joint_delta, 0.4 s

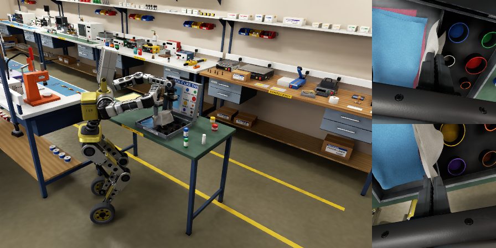R joints 108 22 -97 97 105 -91 37, 424 -60 140, 1 -6 -100, 58 -81 6, 2. L joints 107 5 -110 49 117 -85 76, 569 44 138, 0 -6 -100, 58 -81 5, 3. Torso joints 315. Base. Camera 68 -1978 1019, 27 85 -44, 96 -28 5

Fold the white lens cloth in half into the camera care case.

R509422472529457494598502 L511651506725466629565503
